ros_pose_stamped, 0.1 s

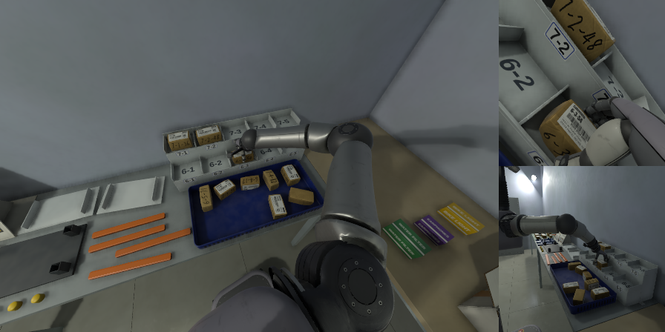R 581 -254 116, 0 0 -100, 99 -16 0, 57, tips 13 4 105, 18 74 105, 3 74 105, -10 74 102. Base. Head -29 52. Camera 117 -39 687, 54 -30 -79, -49 -87 0
pose: {position: {x: 0.5813, y: -0.2538, z: 0.1155}, orientation: {x: -0.761, y: -0.649, z: 0.001, w: 0.003}}
gripper: {position: 0.0568}
thumb: {thumb_x: 0.0129, thumb_y: 0.0042, thumb_z: 0.1046}
index: {index_x: 0.0180, index_y: 0.0738, index_z: 0.1051}
middle: {middle_x: 0.0033, middle_y: 0.0735, middle_z: 0.1052}
ring: {ring_x: -0.0104, ring_y: 0.0744, ring_z: 0.1020}
base: {forward: 0.0000, left: 0.0000, turn_left: 0.000}
head: {pan: -0.507, tilt: 0.907}

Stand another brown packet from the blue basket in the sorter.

pose: {position: {x: 0.5808, y: -0.2529, z: 0.1276}, orientation: {x: -0.761, y: -0.649, z: 0.001, w: 0.003}}
gripper: {position: 0.0567}
thumb: {thumb_x: 0.0129, thumb_y: 0.0046, thumb_z: 0.1046}
index: {index_x: 0.0179, index_y: 0.0741, index_z: 0.1051}
middle: {middle_x: 0.0034, middle_y: 0.0728, middle_z: 0.1052}
ring: {ring_x: -0.0103, ring_y: 0.0746, ring_z: 0.1019}
